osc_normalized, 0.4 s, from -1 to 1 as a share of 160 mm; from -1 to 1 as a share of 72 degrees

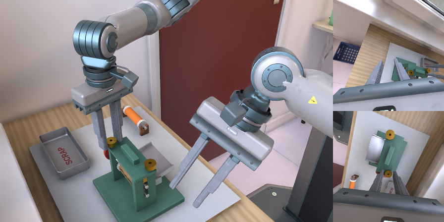R 656 -212 925, 0 0 -100, 97 23 0, 34. L 616 55 977, 48 -16 -86, 38 -85 37, 42. Base. Camera 853 365 1428, -43 -69 -58, -84 53 -1

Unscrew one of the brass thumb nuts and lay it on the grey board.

[-0.003, 0.005, 0.000, 0.000, -0.003, -0.197, 0.65, 0.000, 0.000, 0.000, 0.000, 0.000, 0.000, 0.35, 0.000, 0.000, 0.000]
